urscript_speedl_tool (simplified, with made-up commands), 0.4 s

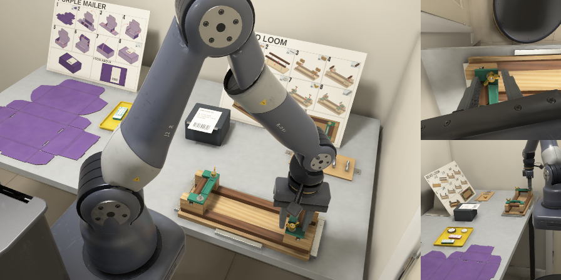R 202 694 548, -1 100 -1, -99 -1 13, 39. Base. Camera 789, 1 64 77, 100 -2 0

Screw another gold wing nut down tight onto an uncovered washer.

speedl(in_tool([-0.001, 0.000, 0.002, 0.01, -0.01, -2.24]), a=5)
rq_move(164)
set_base([0.000, 0.000, 0.000])
